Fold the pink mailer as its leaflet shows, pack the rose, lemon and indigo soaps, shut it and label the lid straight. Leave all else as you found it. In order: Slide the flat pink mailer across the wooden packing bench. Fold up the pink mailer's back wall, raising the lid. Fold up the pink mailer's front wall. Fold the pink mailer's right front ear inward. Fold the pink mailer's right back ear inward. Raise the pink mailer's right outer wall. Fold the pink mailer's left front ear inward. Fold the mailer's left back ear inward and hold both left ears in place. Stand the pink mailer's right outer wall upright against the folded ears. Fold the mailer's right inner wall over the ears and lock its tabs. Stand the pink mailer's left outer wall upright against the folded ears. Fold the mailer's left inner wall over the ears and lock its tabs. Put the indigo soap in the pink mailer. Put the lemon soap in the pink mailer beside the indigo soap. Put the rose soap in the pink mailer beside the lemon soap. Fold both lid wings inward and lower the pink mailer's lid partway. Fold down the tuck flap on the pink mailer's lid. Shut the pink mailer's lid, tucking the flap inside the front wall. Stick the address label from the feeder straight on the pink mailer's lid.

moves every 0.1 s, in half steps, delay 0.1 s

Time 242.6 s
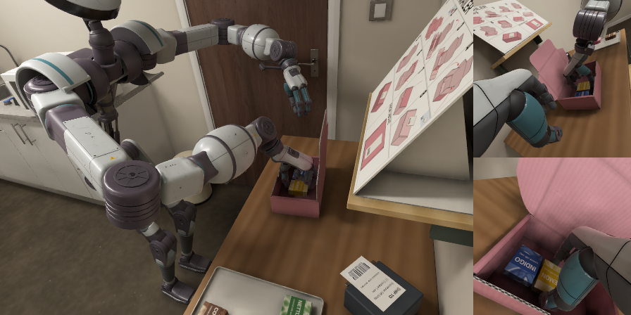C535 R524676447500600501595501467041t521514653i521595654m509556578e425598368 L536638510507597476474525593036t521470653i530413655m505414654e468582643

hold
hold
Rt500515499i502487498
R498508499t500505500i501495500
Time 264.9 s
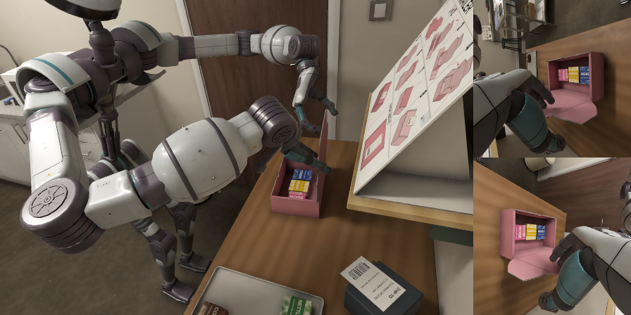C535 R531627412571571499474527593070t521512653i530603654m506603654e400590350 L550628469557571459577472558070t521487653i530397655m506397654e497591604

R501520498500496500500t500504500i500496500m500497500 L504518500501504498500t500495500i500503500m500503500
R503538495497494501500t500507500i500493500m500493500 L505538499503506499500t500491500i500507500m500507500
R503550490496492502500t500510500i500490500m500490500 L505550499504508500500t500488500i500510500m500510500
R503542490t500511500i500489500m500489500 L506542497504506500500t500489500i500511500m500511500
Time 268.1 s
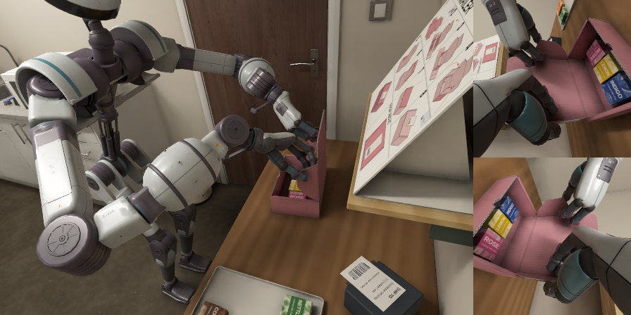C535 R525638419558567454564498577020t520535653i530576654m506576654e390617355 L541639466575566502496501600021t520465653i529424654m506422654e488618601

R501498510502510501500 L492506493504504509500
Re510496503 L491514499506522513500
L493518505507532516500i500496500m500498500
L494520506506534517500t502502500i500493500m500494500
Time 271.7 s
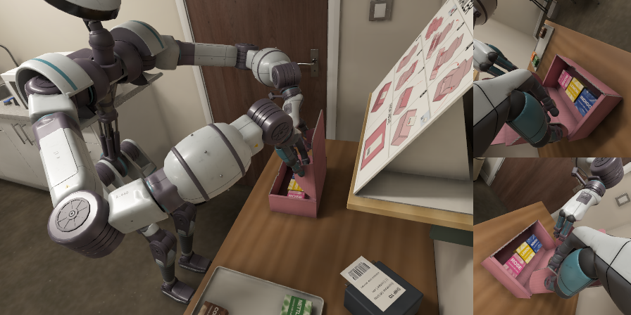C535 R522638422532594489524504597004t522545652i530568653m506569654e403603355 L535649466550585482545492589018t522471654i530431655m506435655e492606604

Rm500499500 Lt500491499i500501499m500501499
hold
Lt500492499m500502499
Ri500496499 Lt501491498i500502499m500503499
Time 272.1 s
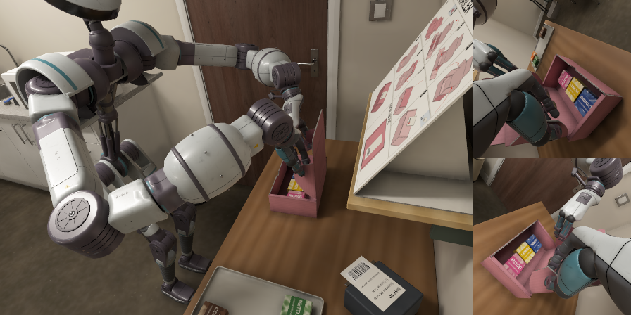C535 R522638422532594489524504597003t522545652i530568653m506568653e403603355 L536649466550585482545492589011t521466653i530434654m506436654e492606604

Lt501490498i500504499m500503499
hold
Rt501507498m500499500 Lt500493499i499503500m500502500
Li499503499m500502500
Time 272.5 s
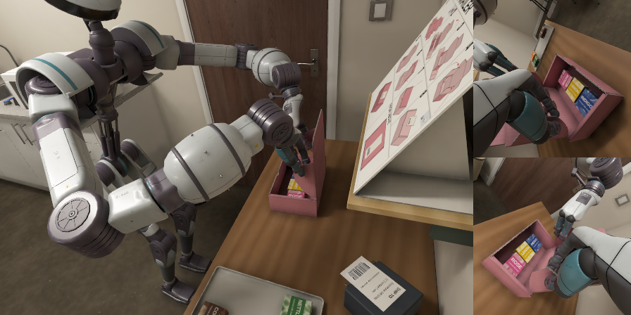C535 R522638422532594489524504597002t522545652i530567654m506568653e403603355 L536649466550585482545492589002t522460652i530436653m506439653e492606604

R499502502501494505500 L500502500t500493498i500504499m500502500
R500504504503490511500 L503502499t500492498i500505499m500502500
R500504504503490511500
L503502499
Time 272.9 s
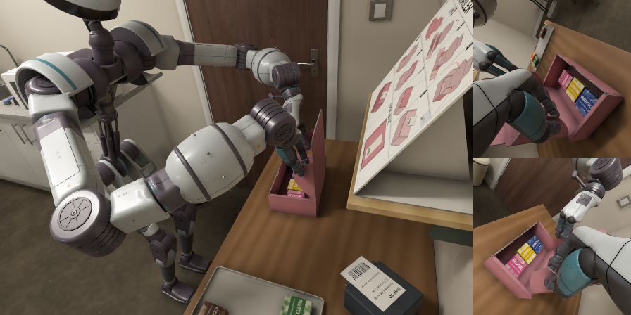C535 R522638422529595491520503598002t522545652i530567654m506567653e405603356 L536649466550585482545492589000t522460652i530437654m506442653e492606604

R502502501i499496499
L501502498501500498500
hold
hold
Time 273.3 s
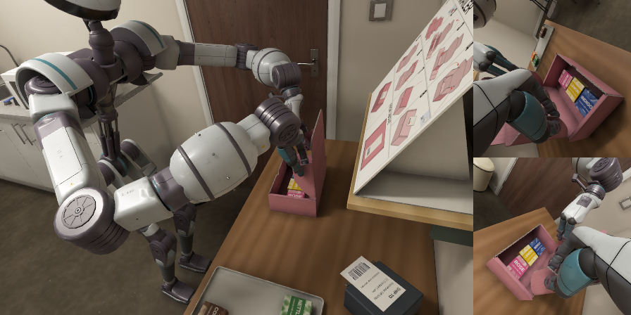C535 R522638423527596492518503598002t522545652i530568654m506567653e406602356 L536649466550585483545492589000t522460653i530438654m506442653e492606604

R482510510494506490500 L493510505494504490500
R465516516490510478500 L483518509492508479500
R457522519488508472500 L478522510491508472500
R463520515488504472500 L480520507489504471500
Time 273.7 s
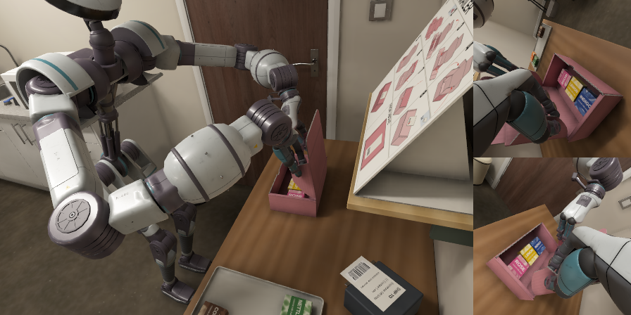C535 R519639424533594488522505598002t522545652i529567654m506567653e401604354 L535651467555581479546491588000t522460653i530438654m506442653e490607607

R471524513490500473500 L484522504488500472500
R475526511490500473500 L485524505488500472500
R475528511490500473500e450518487 L487526506488500472500
R478530510488500472500 L487526506488500472500
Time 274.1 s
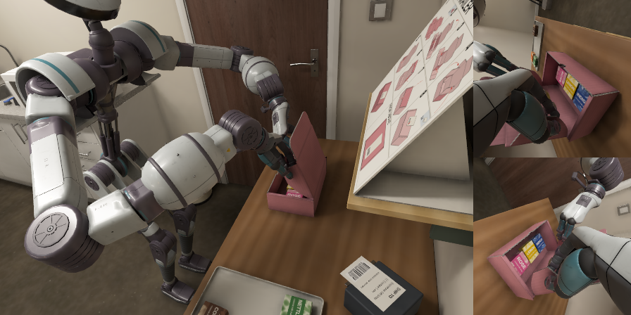C535 R513643426550584481525508597002t522545652i529567654m506567653e390607350 L532654468570567473545489589000t522460653i530438654m506442653e484612614

R479532508488500472500 L488526505489500471500
R481534509488498472500 L491528504489502471500
R482536508488498472500 L491528507489500471500
R484536507488500472500 L493528508490500473500
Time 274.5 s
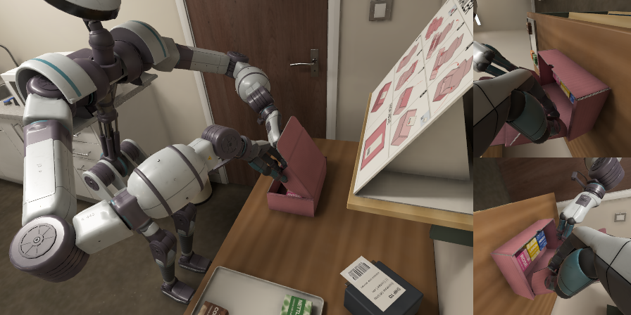C535 R509647428565572475526510596001t522545652i529567654m506567653e380612349 L530658469581550468543487589000t522460653i530438654m506442653e477620618

R484536507488500472500 L495528509492500479500t500491498i500505498
R487534506490500473500 L498524508493500484500
R494524503494500483500 L499522506496500491500t500492498
R499512502 L499516502
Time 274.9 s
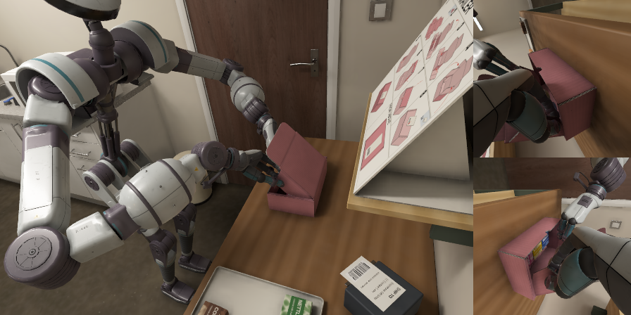C535 R506653429577556470528512595001t522545652i529567654m506567653e371620350 L529663471587535466541486590000t522459653i530438654m506442653e468629621

L500510500501500498500
Li500505498
hold
hold
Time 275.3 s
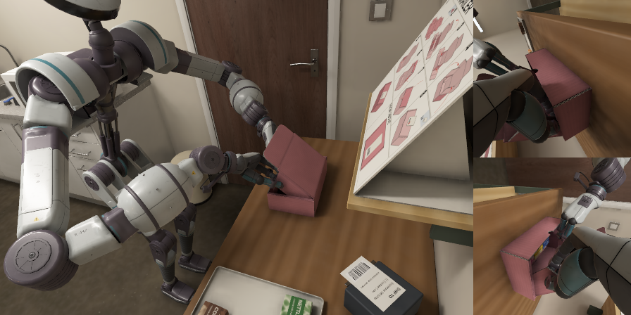C535 R506654429579553470528512595001t522545652i529567654m506567653e369622350 L529664471588533465541486590000t520459653i530438654m506442653e467630621

Rt500504499i500498499 Lt503483495i499511496m501504498
Rt501500500i500499500 Lt505472490i499518492m501508496
Rt500499500i500501500m500501500 Lt506465486i498522489m501509495
Ri500501500 Li500523489
Rt500499500i500502500m500502500 Lt507465485
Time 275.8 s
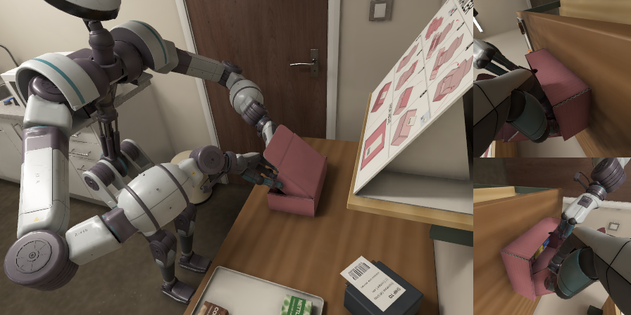C535 R506654429579553470528512595004t522543653i529567654m506568653e369622350 L529664471588533465541486590000t520458653i528439654m505443653e467630621

Ri500502500m500502500
Rt500496500i500506500m500506500
Rt500490500i500511501m500511501
Rt500485500i500514501m500514501
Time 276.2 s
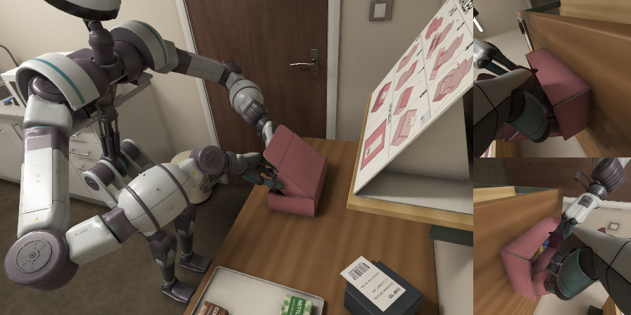C535 R506654429579553469529512595012t522540653i529572654m506572653e369622350 L529664471588533465541486590000t521458653i529440654m505443653e467630621

Rt500484500i500514501m500514501
Rt500492500
Rt500499501
Rt500503501
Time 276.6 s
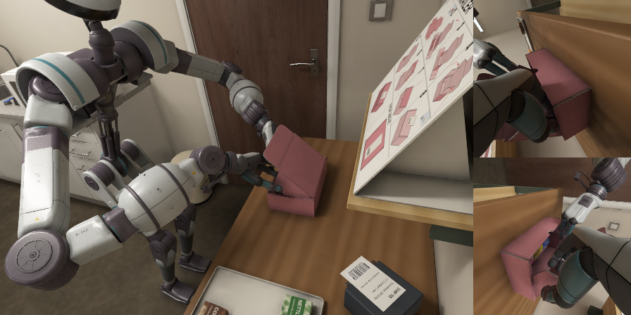C535 R506654429579553470529512595042t522525653i529587655m506587655e370622351 L529664471588533465541486590000t521458653i529440654m505443653e467630621

hold
hold
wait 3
R483488506
R449466519
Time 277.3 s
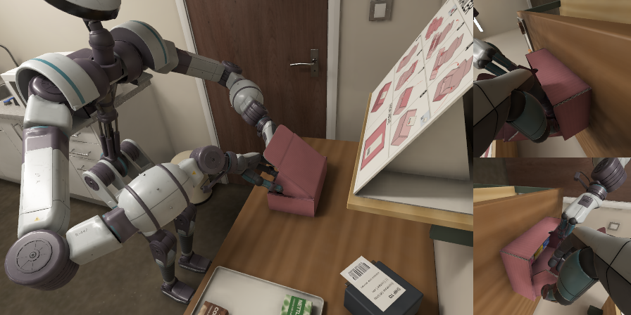C535 R506654429579553469529512595040t522528654i529588655m506588655e370622351 L529664471588533465541486590000t521458653i529440654m505443653e467630621

R418452521
R404452509
R414460484504504500500
R434472462511510502500
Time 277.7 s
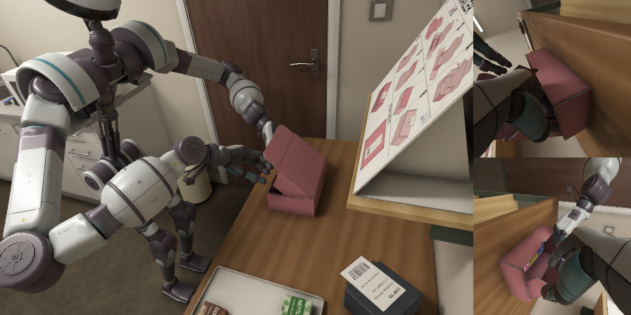C535 R492646432579553469529512595040t522528654i529588655m506588655e361619347 L529664471588533465541486590000t521458653i529440654m505443653e467630621

R462476454519516504500 Lt507465485i499523488m502507496
R490476466525522505500
R510474478526524506500
R520474486528526507500
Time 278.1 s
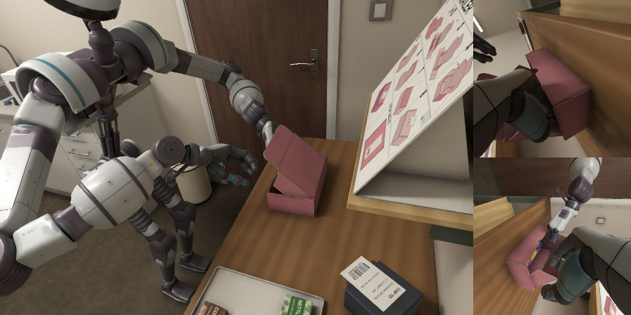C535 R482640425575558468538502592040t522528654i529588655m506588655e348613344 L529664471588533465541486590000t521458653i529440654m506443653e467630621

R523470488529526506500
R522472490527526505500
R524472491527524505500e524514507
R524472491527524505500
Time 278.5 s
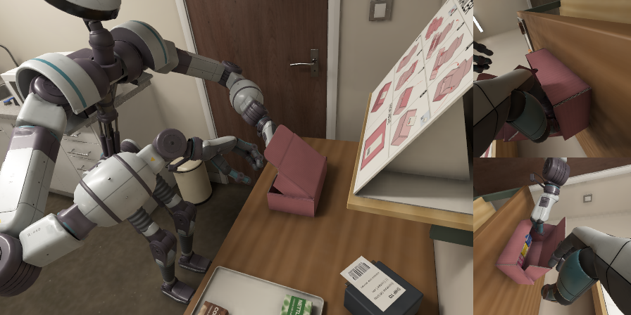C535 R486635423566568468554486583040t522528654i529588655m506588655e352617346 L529664471588533465541486590000t521458653i529440654m507443653e467630621

R525470489527526505500
R524472491529526506500
R525472489527526505500
R525472489526524506500
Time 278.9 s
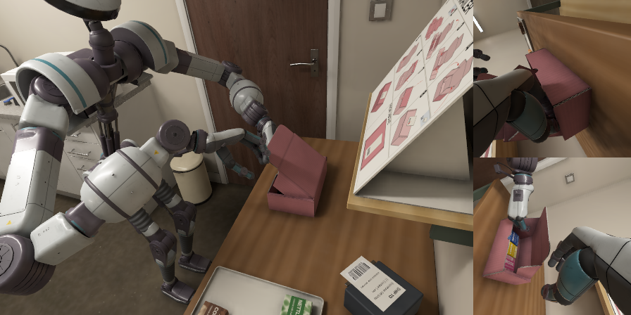C535 R490629421557577472569473567040t522528654i529588655m506588655e357620347 L529664471588533465541486590000t521458653i529440654m507443653e467630621

R525474489526524506500 Lt508465485
R525472489529526506500
R524472491527526505500
R524472491527526505500
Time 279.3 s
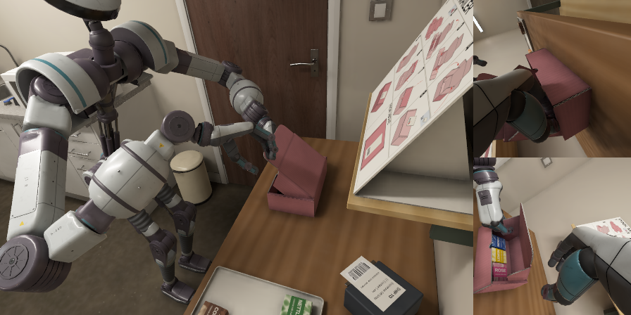C535 R495624419549584479581465548040t522528654i529588655m506588655e363624350 L529664471588533465541486590000t521458653i529440654m507443653e467630621

R524474491527526505500
R526476492527526505500
R526474495526526506500
R528476500526526506500
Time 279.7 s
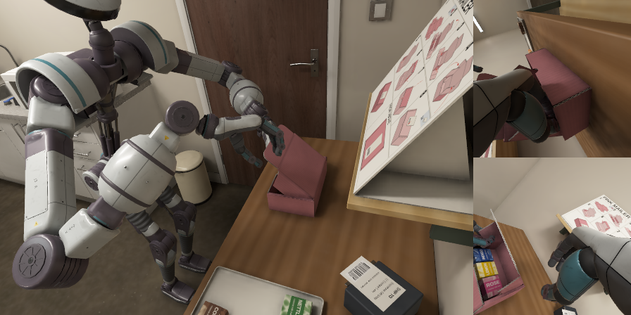C535 R499618418543590488589461525040t522528654i529588655m506588655e371628354 L529664471588533465541486590000t521458653i529440654m507443653e467630621

R530478513525528505500
R533484526522530506500
R537490552516530505500
R540502579509528505500e606522564
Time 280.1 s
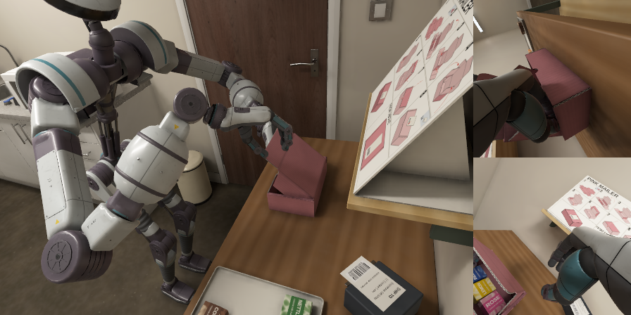C535 R505614420537593497593463499040t522528654i529588655m506588655e383632360 L529664471588533465541486590000t521458653i529440654m507443653e467630621

R541510600502526504500e617518578
R541512608500526504500e618514588
R540514609500526504500e615512596 Lt509465485i499524487m500507496
R541512608500524504500e608504600
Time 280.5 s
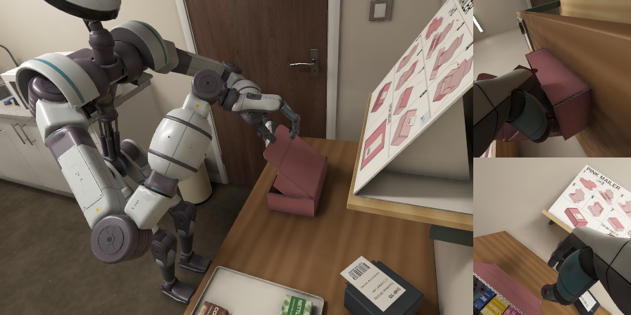C535 R513615438533594495592467480040t522528654i529588655m506588655e405636375 L529664471588533465541486590000t521458653i529440654m507443653e467630621

R539526599500522504500e589506597
R533540586498520503500e563512583 Lm501505497
R521546559498514503500e534516557
R510526527
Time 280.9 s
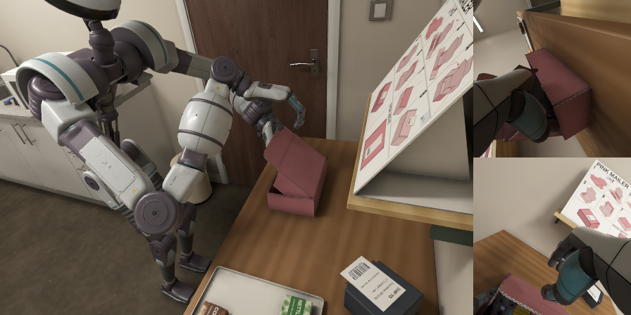C535 R520620458529595490589470465040t522528654i529588655m506588655e424638394 L529664471588533465541486590000t521458653i530440654m505443653e466630621

hold
hold
R501500498
hold
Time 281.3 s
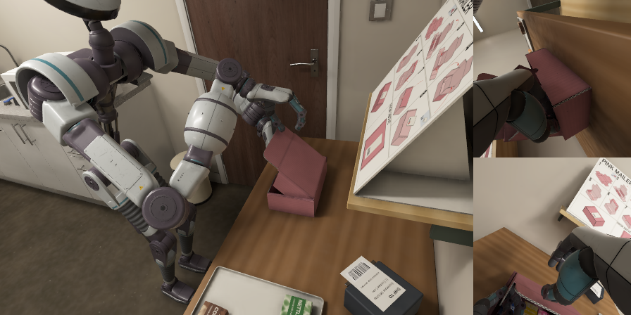C535 R521623462528595489588470462040t522528654i529588655m506588655e425639397 L529664471588533465541486590000t521458653i530440654m506443653e467630621

hold
R504502498
hold
hold
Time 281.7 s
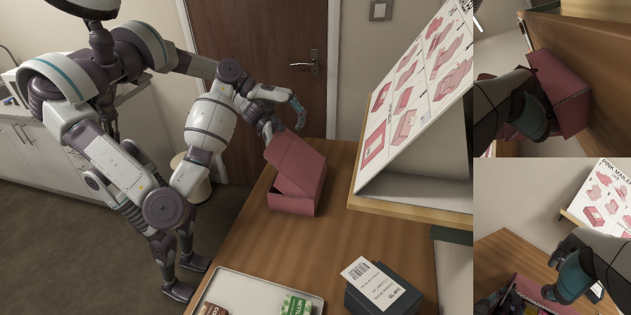C535 R521623462528595489588470463040t522528654i529588655m506588655e425639397 L529664471588533465541486590000t521458653i530440654m506443653e467630621

hold
R500514500
R499528502499500497500
R490534506496500491500
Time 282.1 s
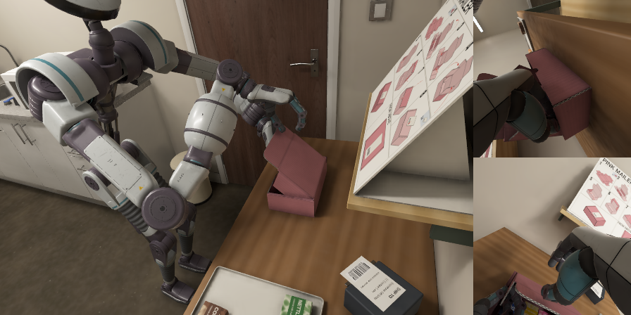C535 R521625462528595489588470463040t522528654i529588655m506588655e425639397 L529664471588533465541486590000t521458653i530440654m506443653e467630621

R479528508493500484500
R472528512492500479500
R475534511490502478500t499498500e460522481 Lt510465485
R482542508488500477500t499495500e460522481
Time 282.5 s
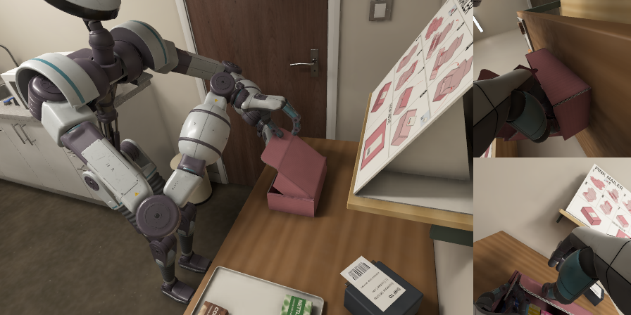C535 R518630463539591484583458464035t522533653i529588655m506588655e419644396 L529664471588533465541486590000t521458653i530440654m506443653e467630621

R487546506489500475500t499492501e457524482
R494550503488500472500t499489502
R500546500486500469500t499487502
R505546499484500468500t499486502
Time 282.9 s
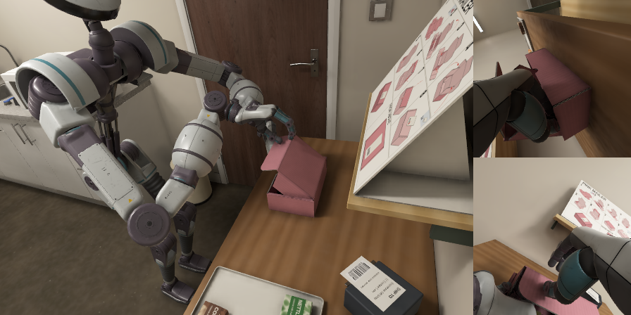C535 R515636464555580477574441468033t522535652i529588655m506588655e411648392 L529664471588533465541486590000t521458653i530440654m506443653e467630621

R509544496485500470500t499486502
R519540491t500488501e480506491
R532542484498500499500t500486502e495498493
R545542478502500508500t500483502e505494496
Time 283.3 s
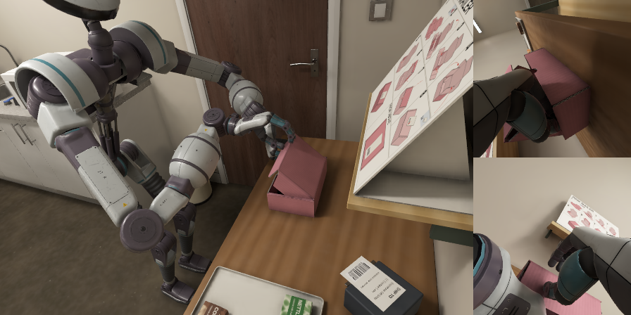C535 R516640464567569472563428472033t521535651i529588655m506588655e405652391 L529664471589531466540484590000t521458653i530440654m506443653e466631621

R548542477503500511500t501481503e505496499
R539534481t501482503e503498499
Re502498501 Lt512463485m500505498
Rt502494501
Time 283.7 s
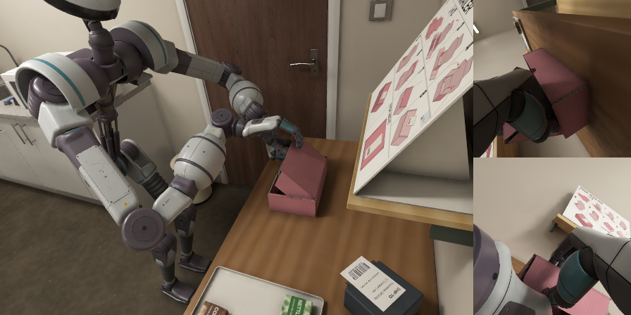C535 R522644462562574475568433471047t520521654i529588655m506588655e406650390 L529664471589530466540483590000t520459653i529441653m507443653e466631621

Rt502496501
Rt502497501
R510514494498502496500t502498501
R496508500496502491500t502499500
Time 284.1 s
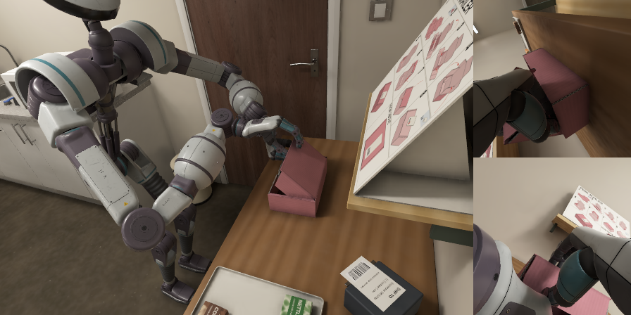C535 R522644462562574474568433471046t520522654i529588655m506588655e406650390 L529664471589530467540482590000t520459653i529441653m506443653e467631621

R480498507495502488500t502500500
R472488512497500494500t502500500e494504499 L495510501
R474478513501500503500t501500500 Lt513463484m500504498
R484482507501500505500i501499499
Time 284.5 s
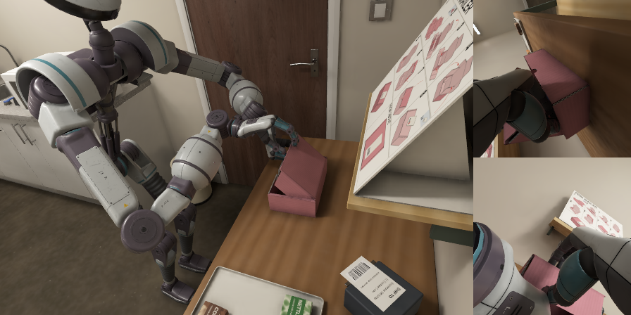C535 R518642463565571473565430472046t522524654i529589655m506590655e405652390 L529663471589530465541483590000t521459653i529441653m506443653e466631621

Rt499503499m499498499
Rt499504499
hold
hold
Rm501500500
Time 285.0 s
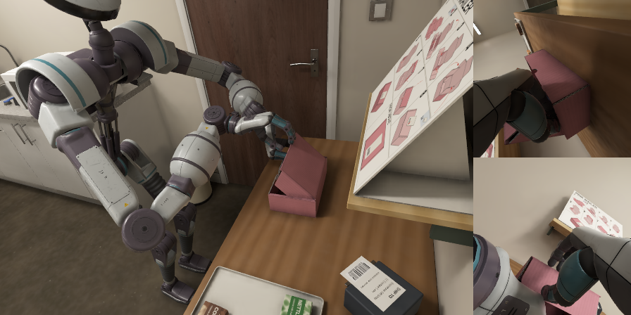C535 R516641464564572473566431471040t522528653i530588654m505588654e405651391 L529663471589530465541483590000t521459653i529441653m506443653e466631621

Lt507480494i499512495m500502499
Lt499500500i500501500m500501500
Lt500501500i500499500m500499500
hold
Lt501499500i501499500m500498500
Lt502500500i501498500m500498500
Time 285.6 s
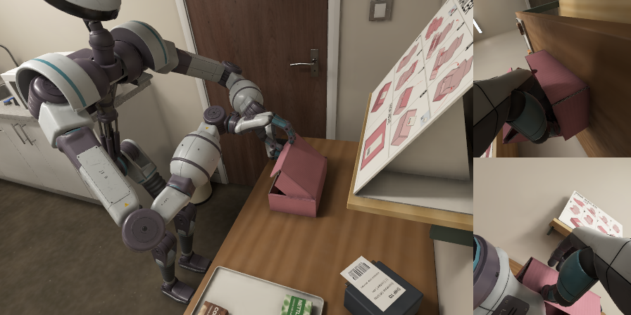C535 R516641464564572473566431471040t522527653i530588654m506588654e406651391 L528664471588532465541485590001t520463653i529440653m506442653e467630621

Lt502503499i501492500m500494500
Lt502505499i500485500m500487501
Lt502509499i500479501m500482501
Lt502508500i500476500m500484501
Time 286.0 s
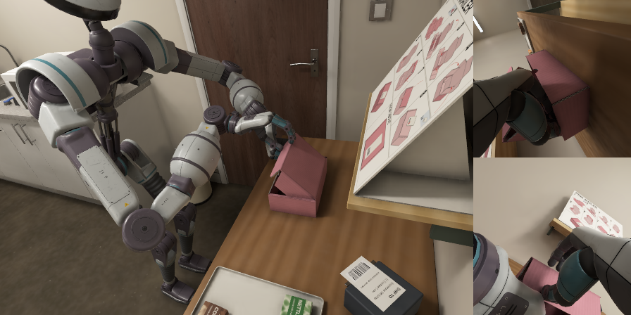C535 R516640464563572473566431471040t521528653i530588654m506588654e406651391 L529664471587534465541486590009t521465653i530435653m506436653e467630622

Lt500502501i500480500
Rt500500501 Lt500497501i501486500
L498506499
L498502499t500496500i501497501
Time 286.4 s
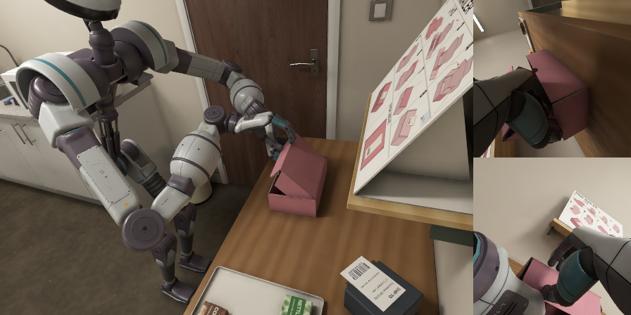C535 R516640464563573473567431471040t521528653i530588654m506588654e406651391 L529664471587534465541487590034t522470653i529412653m506420654e467629622

L477494507497498501500t499496500i501500502
L442484524491496507500i501503502
L421476544489494515500i501505501
L427470561491494523500t500499500i501507500
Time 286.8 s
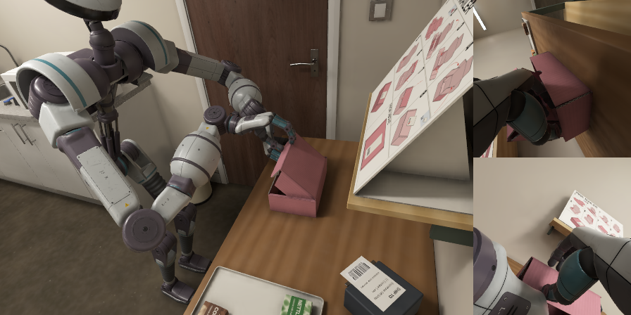C535 R516641464563573473567431471040t522528654i530588654m506588654e406651391 L524662473587536465541490591030t521466653i530410655m506420654e464630624

L458474568497496528500i500507500
L495482567506498534500
Rt500500499 L521490563511500537500i499503500
L535492560514500536500
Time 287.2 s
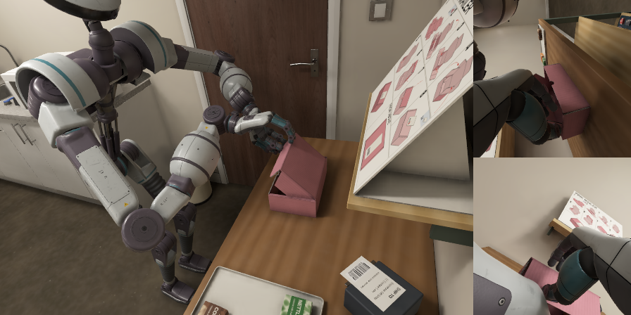C535 R516640464564572473566431471040t521528654i530588654m506588654e405651391 L513658486580551467539500592025t521465653i530418655m506420654e460617637

L539494553513500538500
Rt500499500 L543492541510502538500
L547492527506502538500
L553494513503502539500
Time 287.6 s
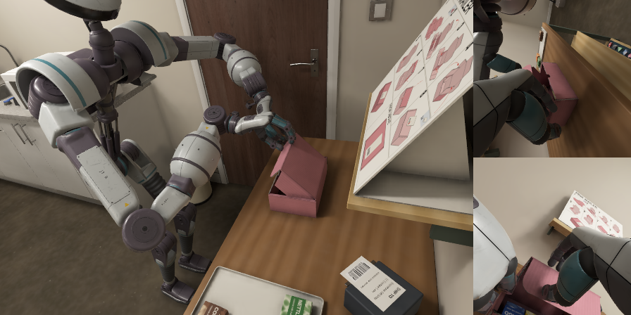C535 R516640464563572473566431471040t521528653i530588654m506588654e406651391 L520657497564572472538502592025t521465653i530420655m506420654e465598641

L556496500500502539500
L556494491496504539500
L556496487494504538500
L557496482494502538500
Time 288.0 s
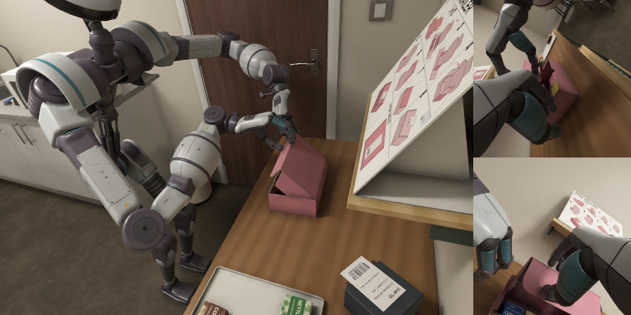C535 R516641464563573473566431471040t521528653i530588654m506588654e406651391 L530656498542586471538512592025t521465653i530420655m506420654e471598636

L558498481494502538500e541528443
L558498481494502538500
L559500479496502539500
L560502473498500538500
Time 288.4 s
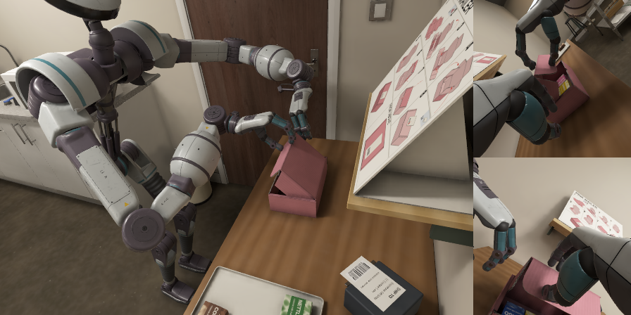C535 R516640464563572473566431471040t521527653i530588654m506588654e405651391 L541656494517592466535527590025t521465653i530420655m506420654e479604625

L561502455502498532500
Rt500499501 L559504430511496520500e560506398
L549510408519494507500e561490397
L535510397528492491500
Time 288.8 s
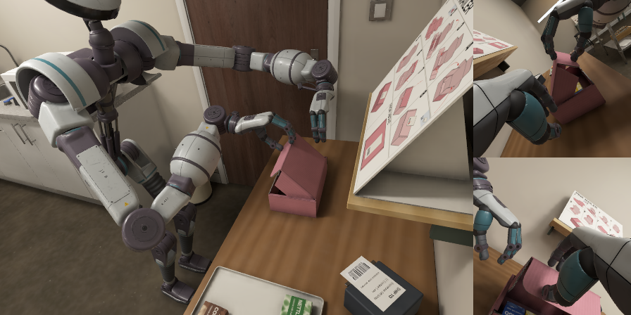C535 R516641464563573473567431471040t521528653i530588654m506588654e405651391 L552656486496594467527533590025t521465653i530420655m506420654e490609606

L521512394532492482500
R500500500 L509516389530492481500
L495528395526494487500e534482406
L475542404517496498500e523498414
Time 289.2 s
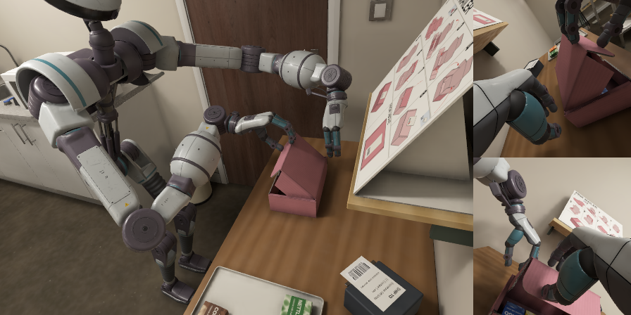C535 R516640464563572473566431471040t522527654i530588654m506588654e406651391 L558659465503599486525513596025t521465653i530420655m506420654e500605585

L468542428509498505500e511508437
Rt500500499 L480526463
hold
Rt499500499 L501498503500500500500
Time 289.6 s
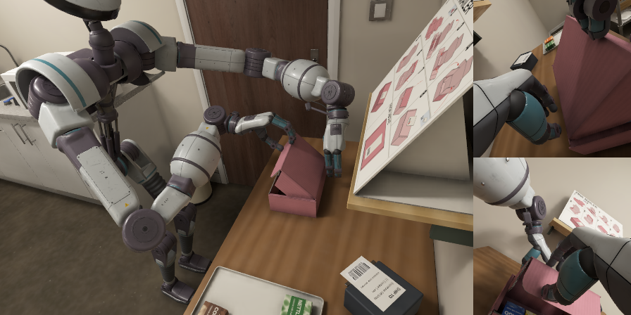C535 R516641464563573473567431471040t522527654i530588654m506588654e406651391 L553667451502600495523505597025t521465653i530420655m506420654e503605572

hold
hold
hold
L495506497500500507500
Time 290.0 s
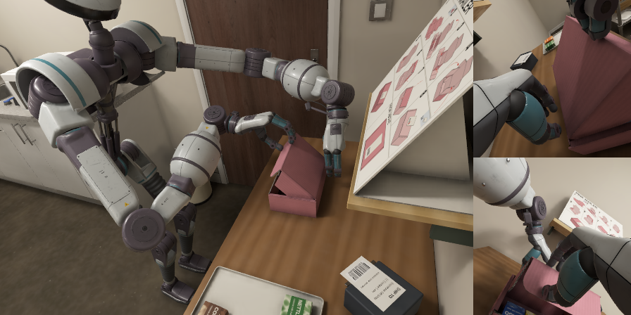C535 R516641464563573473567431471040t521527653i530588654m506588654e406651391 L553666451502600495523505597025t521465653i530420655m506420654e503605572

R503500499 L490510494502500513500
R509494493500496500500t500500501 L485512489504500516500
R514488488500494500500 L487510490505500515500
R516496484497496494500t500501501 L491506495503500511500
